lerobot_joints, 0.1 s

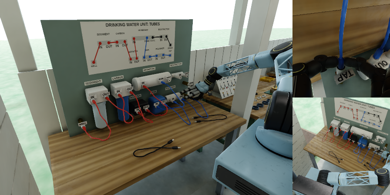R joints 77 75 58 78 -31 44 -105, 740 -476 64, 45 34 -83, 15 88 44, 9, tips 0 -17 156, 30 122 159, 0 14 159, -30 126 156. Torso joints 535. Base. Camera 8 627 636, 71 -58 -39, -64 -77 -3
{"j1.pos": 76.9, "j2.pos": 75.0, "j3.pos": 58.2, "j4.pos": 78.2, "j5.pos": -31.1, "j6.pos": 43.8, "j7.pos": -105.1, "grip.pos": 6, "thumb_x.pos": 0.0, "thumb_y.pos": -17.4, "thumb_z.pos": 156.5, "index_x.pos": 30.3, "index_y.pos": 122.1, "index_z.pos": 159.3, "middle_x.pos": 0.0, "middle_y.pos": 14.5, "middle_z.pos": 158.6, "ring_x.pos": -30.3, "ring_y.pos": 126.1, "ring_z.pos": 155.6, "t1.pos": 534.5, "forward.pos": 0.0, "left.pos": 0.0, "turn_left.pos": 0.0}

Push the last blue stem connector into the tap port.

{"j1.pos": 76.3, "j2.pos": 75.2, "j3.pos": 58.3, "j4.pos": 77.2, "j5.pos": -31.0, "j6.pos": 43.9, "j7.pos": -105.1, "grip.pos": 0, "thumb_x.pos": 0.0, "thumb_y.pos": -2.9, "thumb_z.pos": 147.6, "index_x.pos": 30.3, "index_y.pos": 126.3, "index_z.pos": 155.5, "middle_x.pos": 0.0, "middle_y.pos": -9.3, "middle_z.pos": 144.2, "ring_x.pos": -30.3, "ring_y.pos": 126.4, "ring_z.pos": 155.4, "t1.pos": 534.5, "forward.pos": 0.1, "left.pos": 0.0, "turn_left.pos": 0.0}
